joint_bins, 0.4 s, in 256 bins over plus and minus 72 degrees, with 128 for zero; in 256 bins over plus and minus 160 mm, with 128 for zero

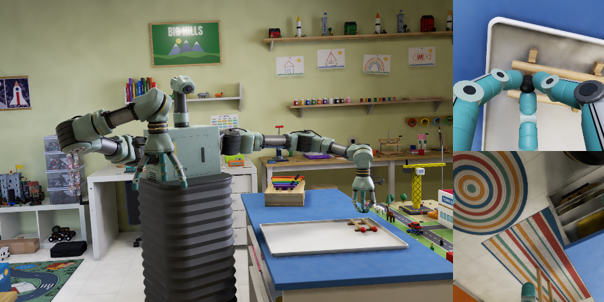R joints 111 51 -85 106 -122 135 97, 444 -274 330, 0 0 -100, 0 100 0, 142, tips 0 -82 147, 71 41 147, -71 41 147. L joints 74 80 -85 64 -115 93 -31, 386 678 71, 0 0 -100, 97 22 0, 11, tips 0 13 147, 13 -8 147, -11 -7 146. Torso joints 364. Base. Camera 1624 -754 557, -85 51 -11, 52 85 -5

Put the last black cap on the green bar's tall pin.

128 128 128 128 128 128 128 255 128 128 128 128 128 128 128 128 128 123 151 128 149 134 122 130 0 128 127 127 128 128 128 128 129 128 128 128 128 128
